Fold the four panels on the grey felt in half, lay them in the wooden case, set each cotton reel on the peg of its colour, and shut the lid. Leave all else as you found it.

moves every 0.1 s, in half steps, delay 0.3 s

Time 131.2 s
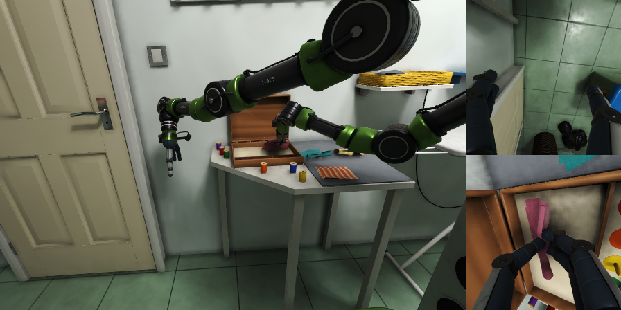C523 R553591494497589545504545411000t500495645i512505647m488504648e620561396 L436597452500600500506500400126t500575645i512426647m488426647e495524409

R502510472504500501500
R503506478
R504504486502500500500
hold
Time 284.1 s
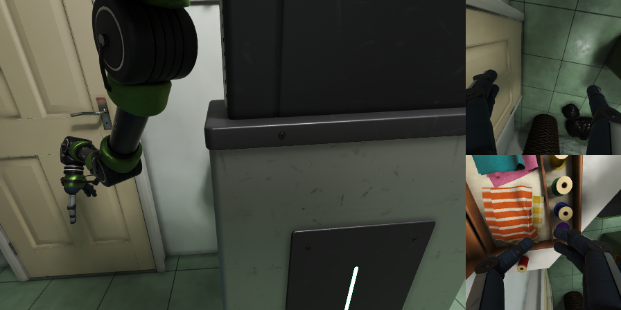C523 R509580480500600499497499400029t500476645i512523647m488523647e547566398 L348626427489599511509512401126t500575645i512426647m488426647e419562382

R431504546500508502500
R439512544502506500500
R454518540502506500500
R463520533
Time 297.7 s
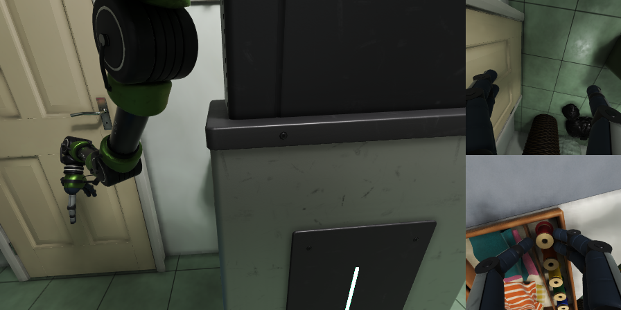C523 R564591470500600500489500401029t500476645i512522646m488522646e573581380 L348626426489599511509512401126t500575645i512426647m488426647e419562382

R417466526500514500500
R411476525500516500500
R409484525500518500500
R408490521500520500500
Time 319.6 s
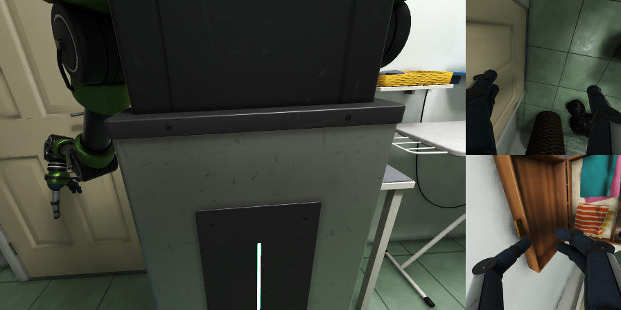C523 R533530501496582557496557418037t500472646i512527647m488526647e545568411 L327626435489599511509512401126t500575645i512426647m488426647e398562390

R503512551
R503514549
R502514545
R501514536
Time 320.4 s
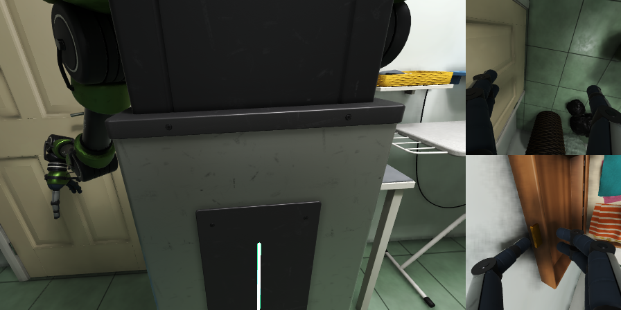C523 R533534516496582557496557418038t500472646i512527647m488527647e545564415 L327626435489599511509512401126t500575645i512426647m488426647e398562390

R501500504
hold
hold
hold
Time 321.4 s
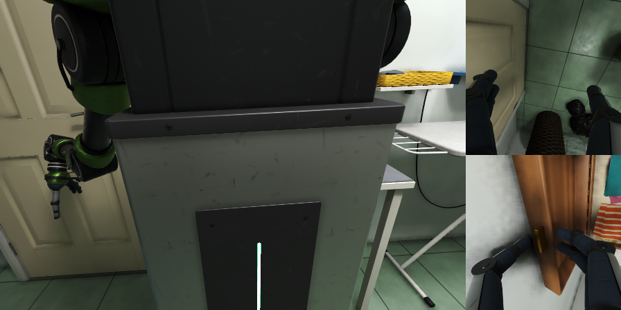C523 R533536520496582557496557418038t500472646i512527647m488527647e545564416 L327626435489599511509512401126t500575645i512426647m488426647e398562390

R505514497
R503514494498502500500
R503510492
R502504488496502501500
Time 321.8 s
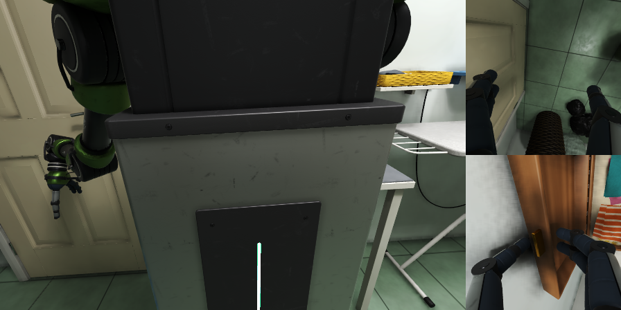C523 R534538520496582557496557418038t500472646i512527647m488527647e546565415 L327626435489599511509512401126t500575645i512426647m488426647e398562390

R502500486496500501500
R502496484494500501500
R505496482492500501500
R505494482492502501500
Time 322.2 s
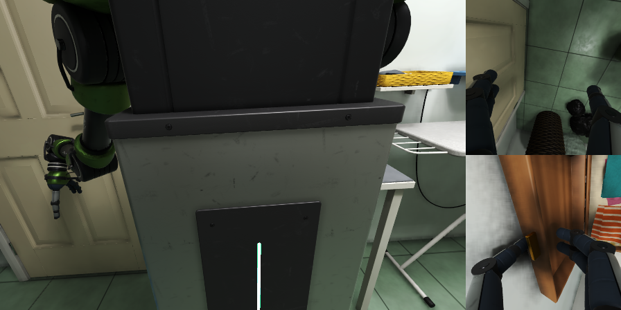C523 R534539519497583556495556417038t500472646i512527647m488527647e546565414 L327626435489599511509512401126t500575645i512426647m488426647e398562390

R503494482492502499500
R502494484492502499500t500501500
R502496484492500499500
R502496484490500501500
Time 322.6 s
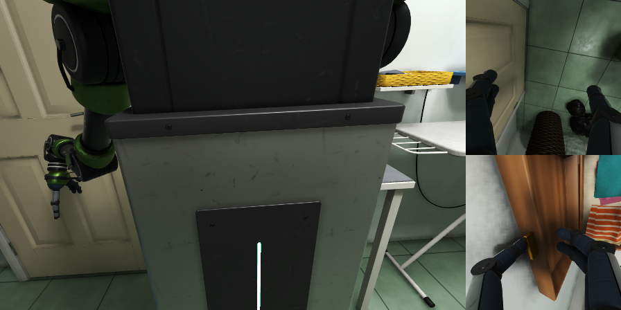C523 R534539517497585553495553415039t500471646i512527647m488527647e546565415 L327626435489599511509512401126t500575645i512426647m488426647e398562390

R503494482490500501500
R503494482488500500500t500502499
R502494484488500500500
R502494484488500500500
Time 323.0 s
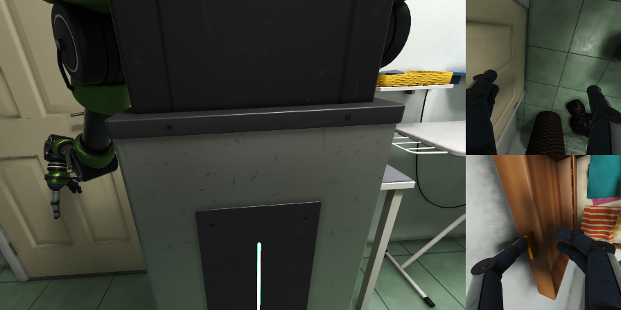C523 R534539514497587548494548413039t500471646i512527647m488527647e545564416 L327626435489599511509512401126t500575645i512426647m488426647e398562390

R504494484488502500500
R505494482488502498500t500501500
R504494484488500498500
R502494484488500498500
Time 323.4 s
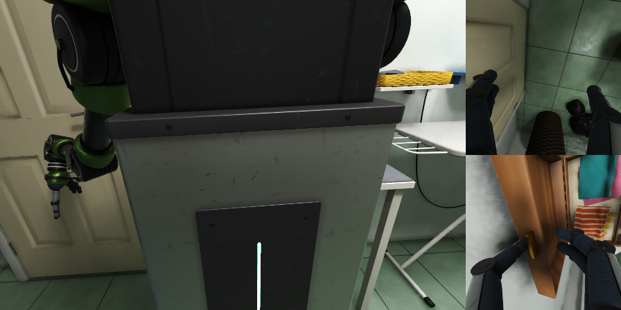C523 R534538512497591542494542410038t500472645i512527647m488527647e545562418 L327626435489599511509512401126t500575645i512426647m488426647e398562390

R502494484488500500500
R503494482488500500500
R502494484488500500500
R502496484488500500500
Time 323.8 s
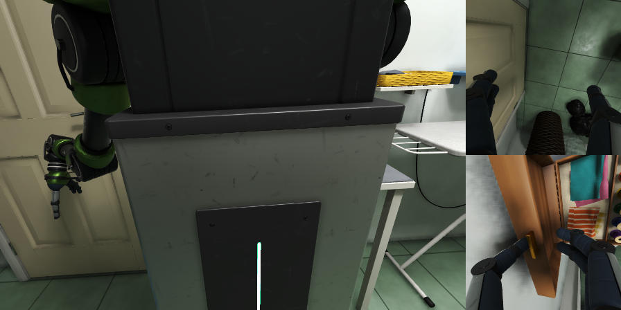C523 R534537510498593536494536407038t500472645i512527647m488527647e544560420 L327626435489599511509512401126t500575645i512426647m488426647e398562390

R502496484488500500500
R502496484490500499500
R504496486490500499500
R504496488
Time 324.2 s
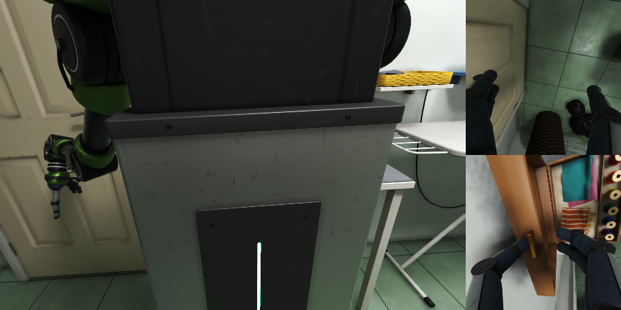C523 R534537507498595530494530405038t500472645i512527647m488527647e544558422 L327626435489599511509512401126t500575645i512426647m488426647e398562390

hold
R503498494498500500500t500500501
hold
hold
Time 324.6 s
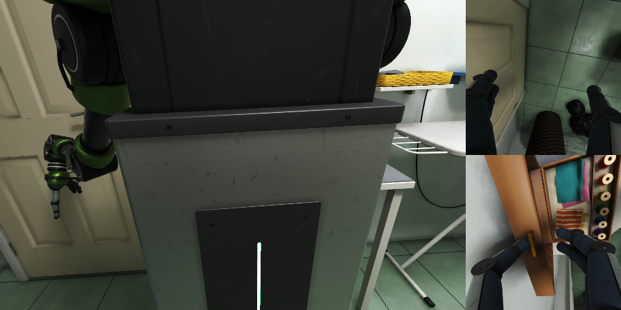C523 R534537505499597525494525403038t500472645i512527647m488527647e544556424 L327626435489599511509512401126t500575645i512426647m488426647e398562390

Rt500501500
hold
Rt500502499i500495500m500495500
R501500496i500488500m500488500
R501500492502502502500i500488500m500488500
R502498488504502503500t500505499i500500499m500500499
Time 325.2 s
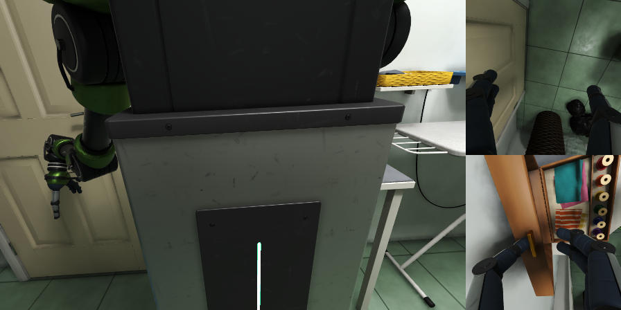C523 R534536505499597524494524403038t500472646i512527647m488527647e544556424 L327626435489599511509512401126t500575645i512426647m488426647e398562390

R502498486506502503500t500509497i500501498m500501498
R501498482506500503500t500513496i500499497m500499497
R501500480508500501500t500511496i500496498m500496498
R501502476508500501500t500510498i500494499m500494499
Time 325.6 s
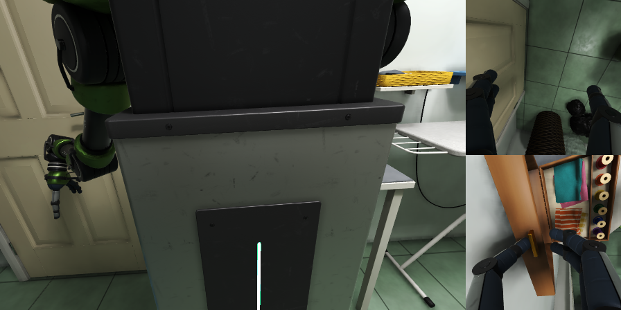C523 R534537504498597525493525403027t500474645i512518646m488518646e544557423 L327626435489599511509512401126t500575645i512426647m488426647e398562390

R504504474510500501500
R504506472510500501500t500505500i500496500m500496500
R504508470510498499500t500505499i500495499m500496499
R505510466512498500500t500505499i500495499m500496499
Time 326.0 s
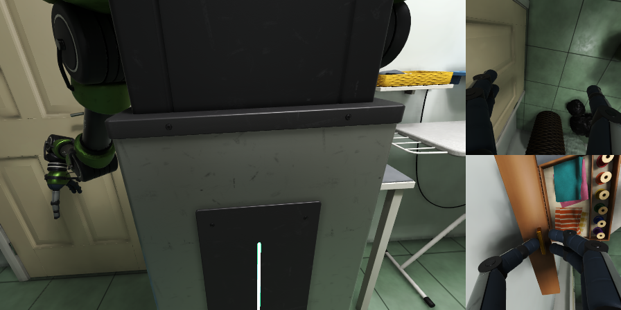C523 R534537501498596529493529405011t500487642i512515644m488515644e544559421 L327626435489599511509512401126t500575645i512426647m488426647e398562390

R503512464512498500500m500495499
R504514462514500500500t500504499i500497500
R504514460516500500500i500497500m500495499
R504516458516498500500t500505499m500495499
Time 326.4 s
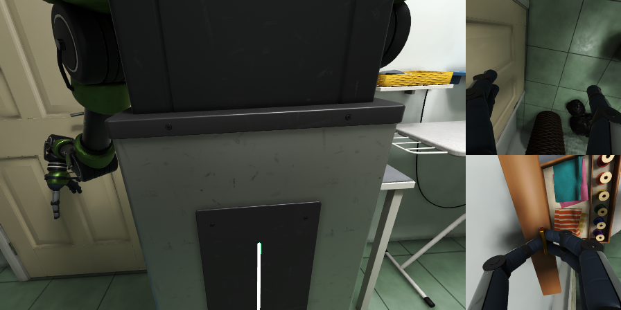C523 R534538497497594535494535407003t500491642i512510644m488512644e544564416 L327626435489599511509512401126t500575645i512426647m488426647e398562390

R504518458518498501500i500496499m500494499
R504520460516498500500
R504520460518498501500m500495499
R504522462516498500500t500502500i500499500m500497499
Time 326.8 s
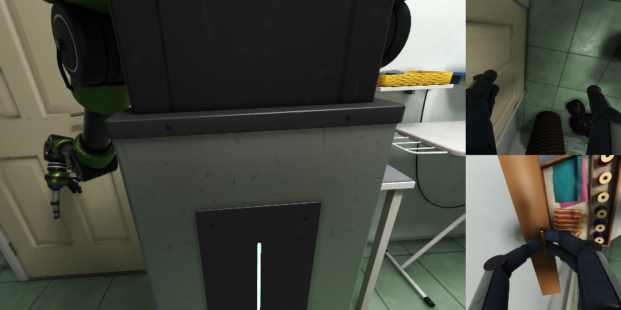C523 R535540491497590543494543410002t500491642i512510644m488511645e545570408 L327626435489599511509512401126t500575645i512426647m488426647e398562390

R504522462518498501500t500500501i500500501m500498500
R503524464516498500500t500499501i500501501m500499500
R503524464518498501500t500498501i500502501m500501501
R503526464518498501500t500499501
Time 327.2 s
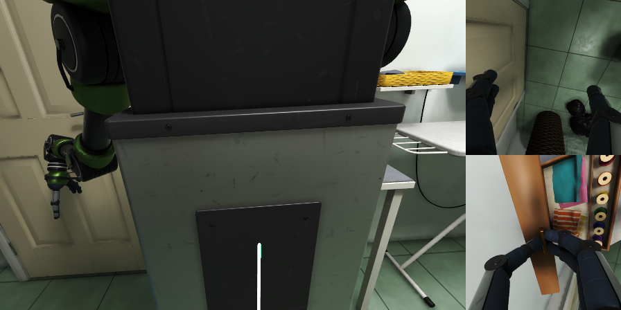C523 R535543485496585552495552415002t500491643i512510645m488511645e547577397 L327626435489599511509512401126t500575645i512426647m488426647e398562390

R503526464518498501500
R503526464516498498500t500498500i500502500m500501500
R503526466516498498500t500498500
R505526468514498498500t500498500
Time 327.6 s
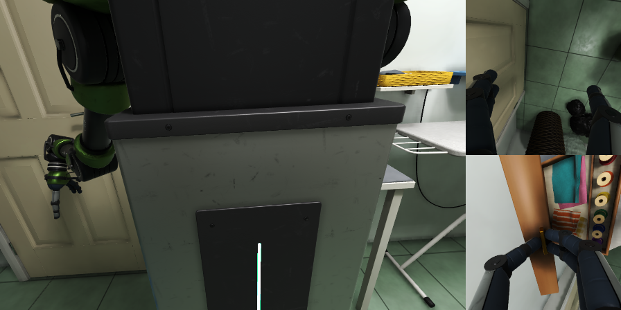C523 R535547480496580560496560420006t500489645i512511646m488512646e549582384 L327626435489599511509512401126t500575645i512426647m488426647e398562390

R504526470514498500500t500497501i500502501m500502501
R504522474512498500500
hold
hold
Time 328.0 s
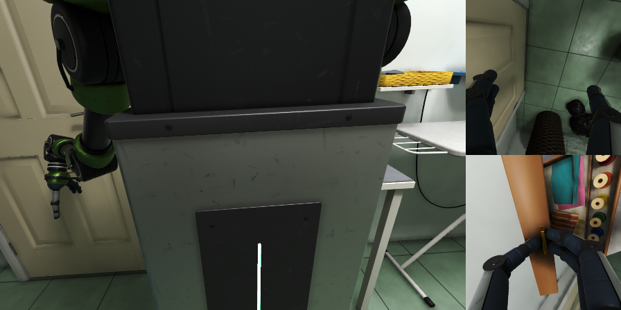C523 R535552475496574567498567426009t500487645i512513646m488513646e553585370 L327626435489599511509512401126t500575645i512426647m488426647e398562390

hold
hold
R503500496504500499500t500497500i500503500m500502499
R503500494508498499500t500487500i500511500m500510499
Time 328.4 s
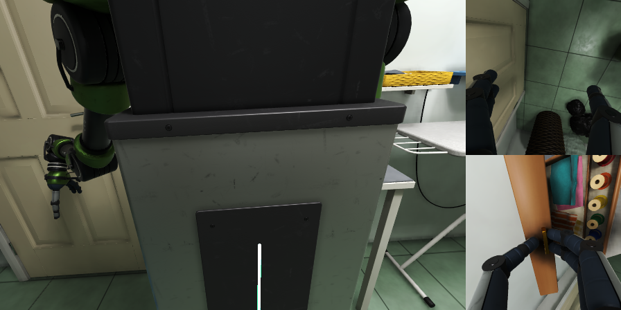C523 R535554472495571570498570428012t500485645i512514647m488515647e555586361 L327626435489599511509512401126t500575645i512426647m488426647e397562390

R503502494512498500500t500478500i500517500m500517500
R503502492514500500500t500480499i500515500
R503504492516500500500t500490500
R501506490516500500500t500499500
R501506490514500500500t500503501
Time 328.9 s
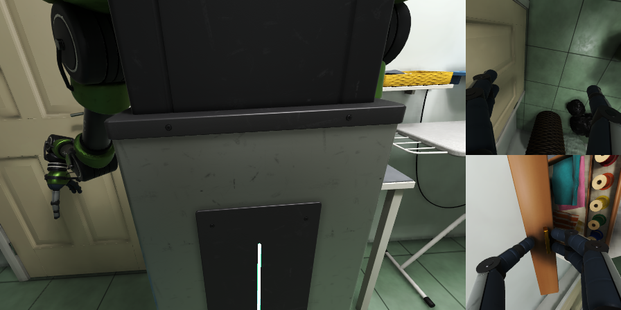C523 R535554472495569572499572431031t500474646i512523647m488522646e556586358 L327626435489599511509512401126t500575645i512426647m488426647e397562390

R502508488512500502500t500503500
R502510488510500501500
R502512488508500501500
R502514488
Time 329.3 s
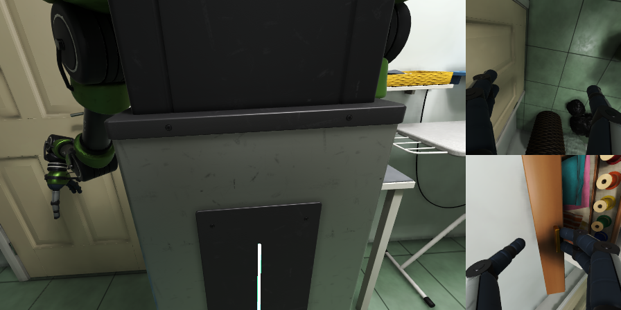C523 R535555471495563578499578437050t500465645i512532647m488532647e558586351 L327626435489599511509512401126t500575645i512426647m488426647e397562390

R504514488504500501500
R504514488
R504516488
R501514490
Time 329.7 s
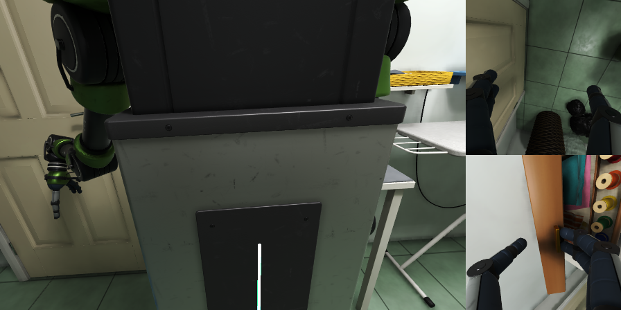C523 R535556469495559581499581441048t500467645i512532647m488532647e560586345 L327626435489599511509512401126t500575645i512426647m488426647e397562390

R501512490m500500499
hold
hold
Rm500499500
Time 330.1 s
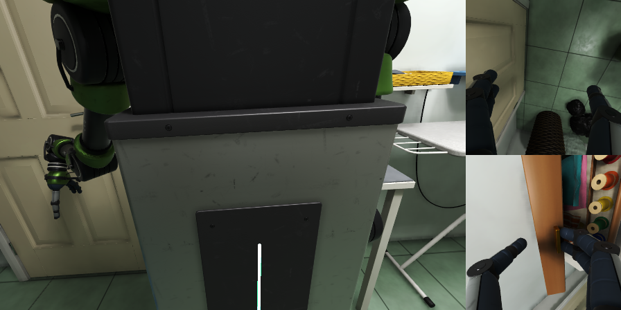C523 R536559468495558581498581442048t500467645i512532647m488532647e561585341 L327626435489599511509512401126t500575645i512426647m488426647e397562390

R502500498
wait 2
R503502496
R503504496
R503508494
R503510492
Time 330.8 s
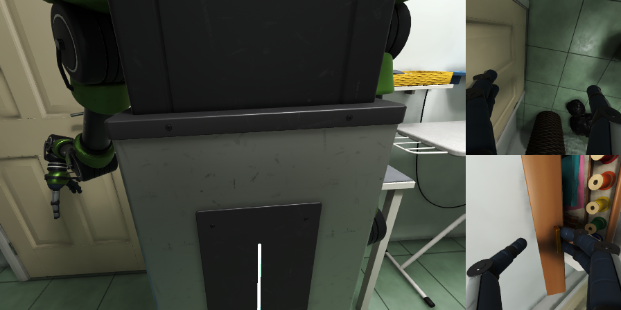C523 R536560467495558581498581442048t500467645i512532647m488532646e561585340 L327626435489599511509512401126t500575645i512426647m488426647e397562390

R501514490m500498500
R502518488
R502522488500498500500
R504524488
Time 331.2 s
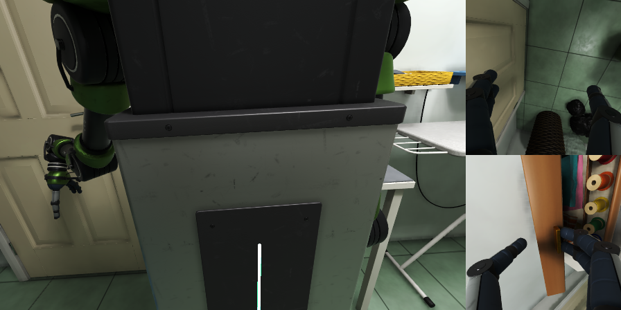C523 R536561467495558581498581442048t500467645i512532647m488532646e562585339 L327626435489599511509512401126t500575645i512426647m488426647e397562390

R504526488
R504526488498500498500
R502526488
R502526488
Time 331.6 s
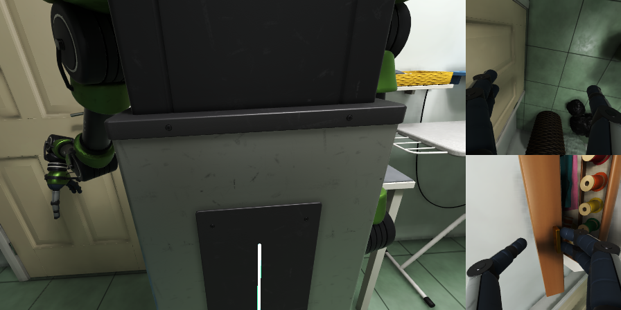C523 R536564465494558581499581442048t500467645i512532647m488531646e563584335 L327626435489599511509512401126t500575645i512426647m488426647e397562390

R502526488m500500501
R501526490
R501526490498498500500
R503526490m500499500
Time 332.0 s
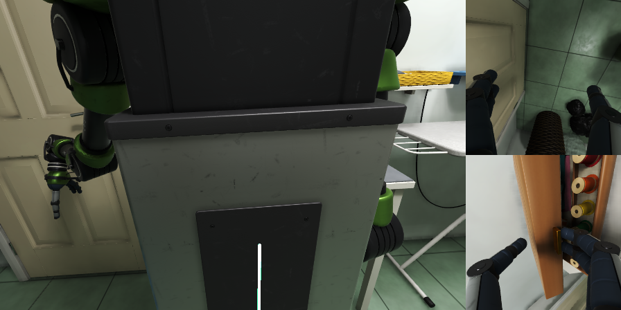C523 R536569463495559581500581441048t500467645i512532647m488532646e564583332 L327626435489599511509512401126t500575645i512426647m488426647e397562390

R503526492m500499499
R503528492
R503528492m500499499
R501526492500500498500
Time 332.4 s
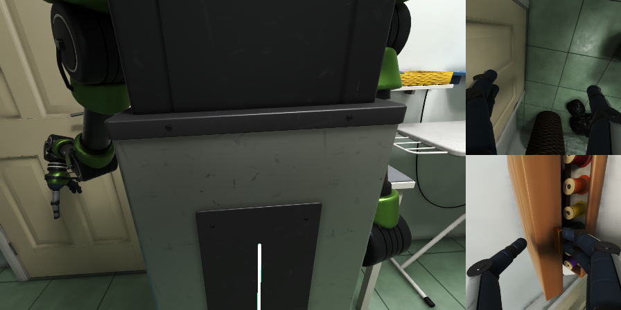C523 R536573462495560580500580440048t500467645i512532647m488532647e565582329 L327626435489599511509512401126t500575645i512426647m488426647e397562391

R501524494
R501524494498500498500
R501522496
R503520496
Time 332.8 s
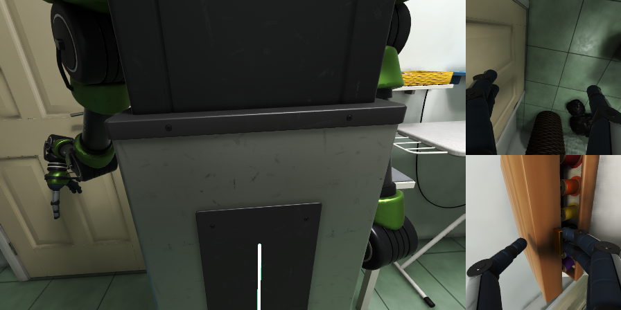C523 R536578461495560580501580440048t500467645i512532647m488532647e566581327 L327626435489599511509512401126t500575645i512426647m488426647e397562390

R503518496
R503516496
R503512496
R500510498
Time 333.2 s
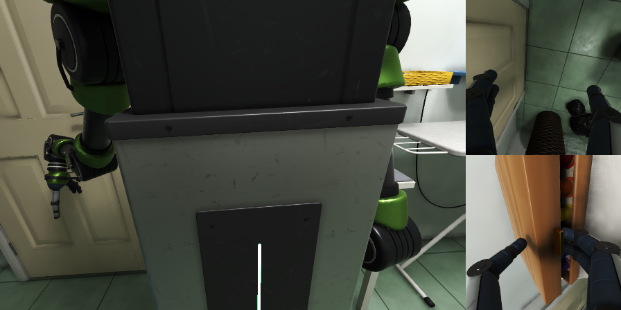C523 R536581461495560580502580440048t500467645i512532647m488532646e567581326 L327626435489599511509512401126t500575645i512426647m488426647e397562390

R500508498500498500500
R500506498
R502504498
hold
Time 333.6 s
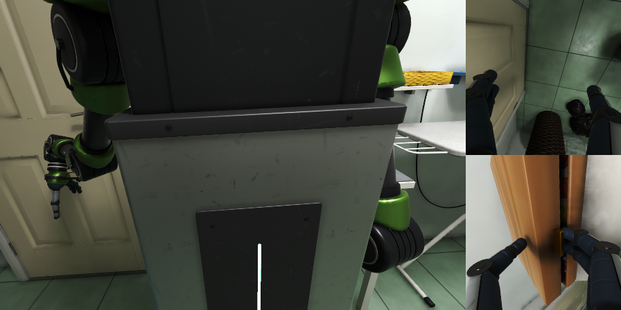C523 R536584460495560579502580440048t500467645i512532647m488532646e567581325 L327626435489599511509512401126t500575645i512426647m488426647e397562390

hold
Rm500498500
hold
hold
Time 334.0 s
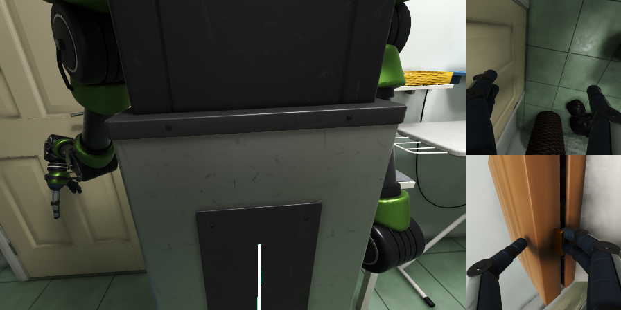C523 R536585460495561579502580439048t500467645i512532647m488532646e567580325 L327626435489599511509512401126t500575645i512426647m488426647e397562390

hold
R502500498m500499500
R502502498
R503504496
R501506496498502500500
R501506496
R500506498
R502506498
R502506498
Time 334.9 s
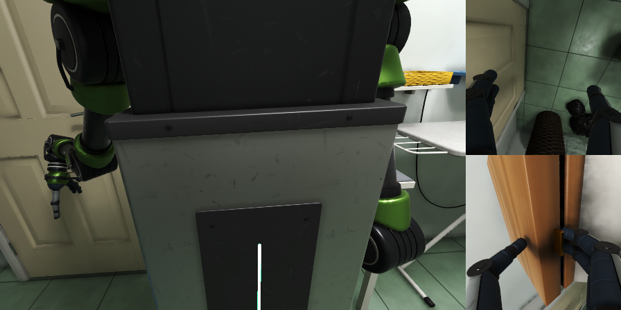C523 R536586460495561579502579439048t500467645i512532647m488532647e567580324 L327626435489599511509512401126t500575645i512426647m488426647e397562390

R503506496
hold
R501504496
R500506498
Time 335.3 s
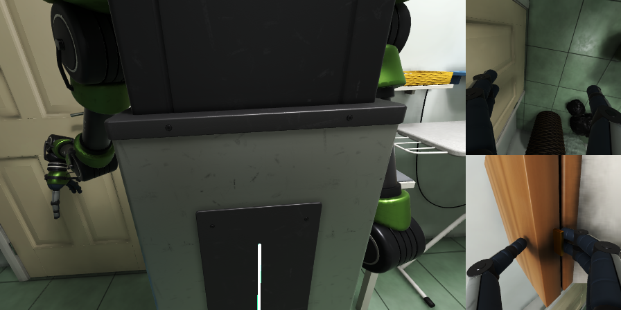C523 R536587460495561579502579439048t500467645i512532647m488532647e567580325 L327626435489599511509512401126t500575645i512426647m488426647e397562390

R500506498
R502506498
R502506498
R502506498
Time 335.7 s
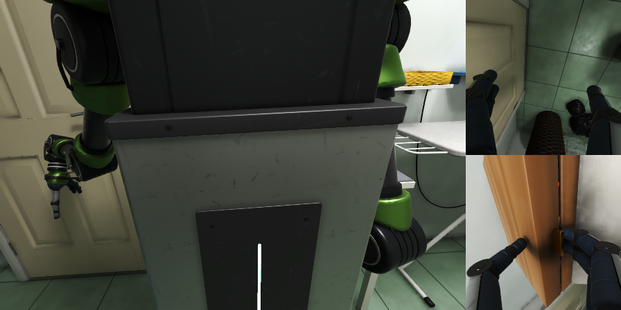C523 R536588460495561579502579439048t500467645i512532647m488532647e567580324 L327626435489599511509512401126t500575645i512426647m488426647e397562390

R502506498
R500506498
R500506498m500501500
R500506498
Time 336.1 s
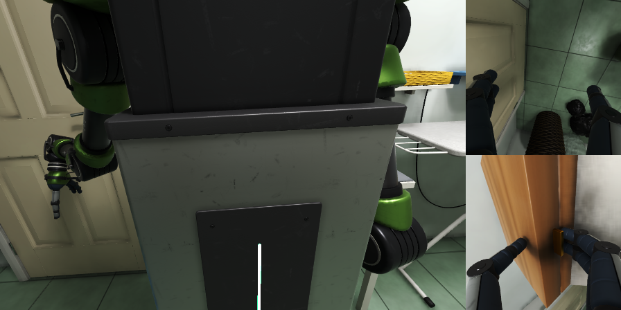C523 R536589460495561579502579439048t500467645i512532647m488532647e567580324 L327626435489599511509512401126t500575645i512426647m488426647e397562390

R502508498
hold
R502508498
Rt500502500
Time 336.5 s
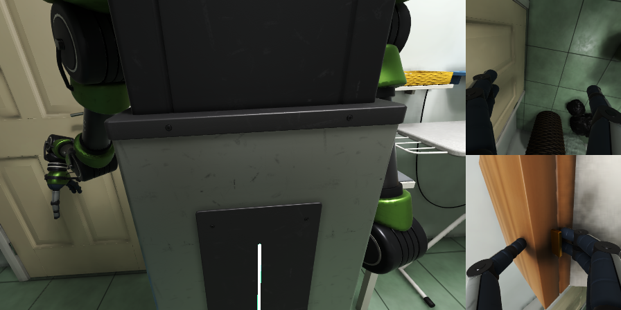C523 R536590460495561579502579439049t500466645i512532647m488532647e568580324 L327626435489599511509512401126t500575645i512426647m488426647e397562390

Rt500503500
hold
Rt500504500
Rt500505500
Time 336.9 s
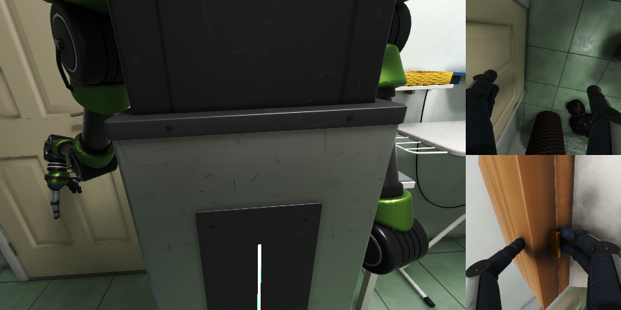C523 R536590460495561579502579439050t500465645i512532647m488532647e568580324 L327626435489599511509512401126t500575645i512426647m488426647e397562391

hold
R502504498t500500501i500505500m500505500
R503500496498500502500t500490501i500514500m500514500
R503496490497500504500t500478500i500521500m500521500
R504490484t500467498i500526500m500526500
R506484475498500502500t500471498i500527500m500527500
R509480469496500501500t500480499i500518500m500518500
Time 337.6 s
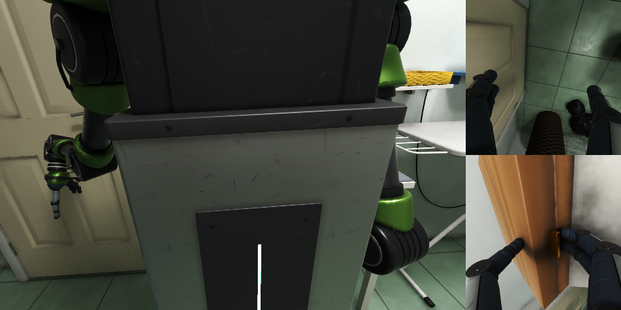C523 R536591459495561579502579439058t500462646i512537647m488537647e568580324 L327626435489599511509512401126t500575645i512426647m488426647e397562391

R513478468492502503500i500513499m500513499
R520476475487506506500
R525476481485508508500
R530476486482512510500
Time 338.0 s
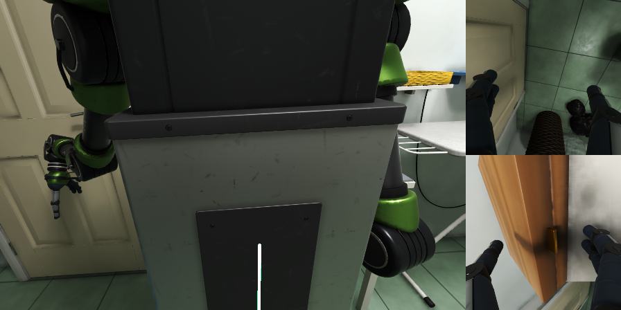C523 R536589456494562578501578438123t500428645i512568647m488568647e569579321 L327626435489599511509512401126t500575645i512426647m488426647e397562390

R536478491480512511500
R543478494478516513500
R549480497478516515500
R557482500477520517500
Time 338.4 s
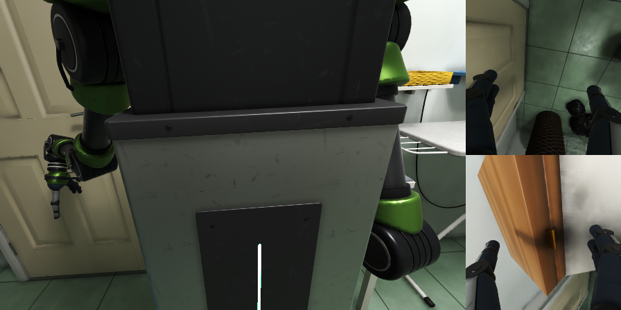C523 R540585453495568573495573432126t500425645i512574646m488574646e568578320 L327626435489599511509512401126t500575645i512426647m488426647e397562391

R562482503477522517500
R570482504477524517500
R574484505477524517500
R580486504479526517500
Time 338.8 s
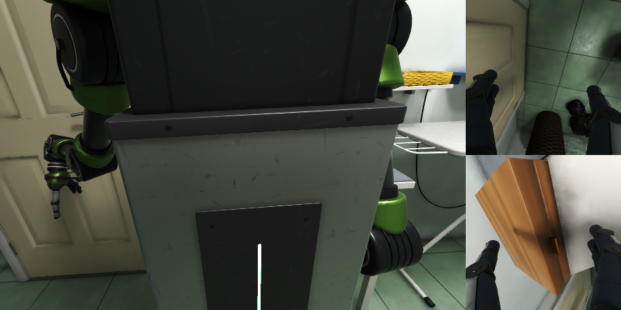C523 R547582452495576565483563425126t500425645i512574646m488574646e563580323 L327626435489599511509512401126t500575645i512426647m488426647e397562391

R584486504480526515500
R588488505482528515500
R590488505482530514500
R592488505484530514500
